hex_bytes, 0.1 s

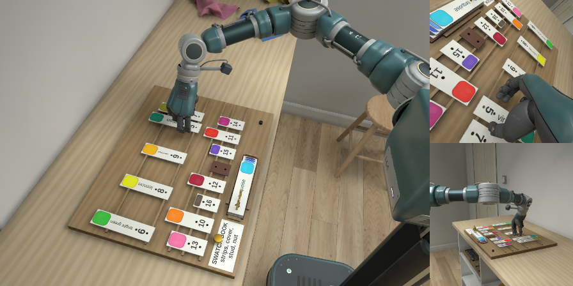R -22 757 741, 6 97 22, -26 23 -94, 43, tips 15 18 125, 24 76 126, 7 76 125, -10 41 66, -21 39 59. Base. Camera 815, 6 75 65, 100 -7 0

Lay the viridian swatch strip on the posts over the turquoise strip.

8008218117287E88028CF800800800800800800800800800800800800800800800800800800
